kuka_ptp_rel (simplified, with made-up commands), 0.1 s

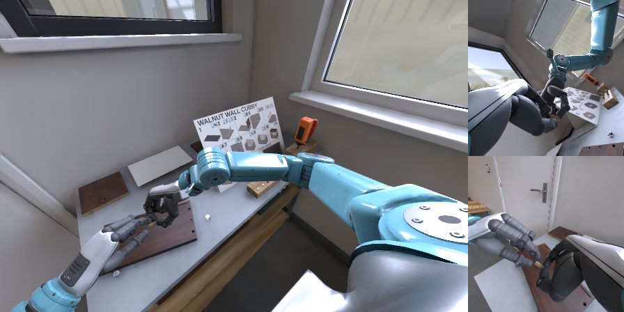R joints 64 38 -62 121 58 -58 61, 448 -2 909, -24 52 -82, 91 42 0, 0, tips 18 37 106, 19 54 108, 6 45 64. L joints 35 50 -55 126 -23 0 69, 434 21 936, 42 -74 -53, -22 48 -85, 8, tips 15 -30 124, 15 -63 125, 6 -44 74. Torso joints 236. Base. Head -35 39. Camera 168 -49 1301, 63 -45 -63, -58 -82 0

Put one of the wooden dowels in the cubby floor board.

R: GRIP(0.4)
L: PTP_REL {A1 0.08, A2 -0.60, A3 -0.27, A4 -0.54, A5 -0.15, A6 0.02, A7 -0.22}
L: GRIP(8.4)
